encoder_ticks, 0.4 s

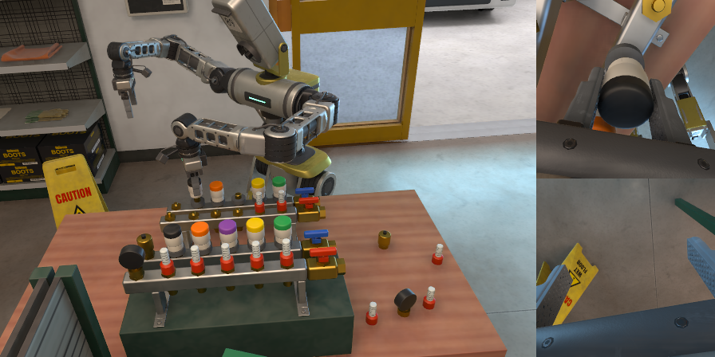R joints 17 103 1 108 -72 103 -121, 321 -440 1098, 0 0 -100, 65 76 0, 110. L joints 96 18 -91 94 -84 90 47, 424 18 992, 0 0 -100, -50 -87 0, 40. Torso joints 413. Base. Camera 1109 989 1759, -61 -58 -54, -67 74 -5
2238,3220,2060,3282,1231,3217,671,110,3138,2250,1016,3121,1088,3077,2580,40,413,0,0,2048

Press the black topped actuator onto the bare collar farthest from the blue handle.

2239,3220,2060,3282,1230,3217,671,110,3132,2251,1011,3122,1081,3071,2578,30,413,0,0,2048
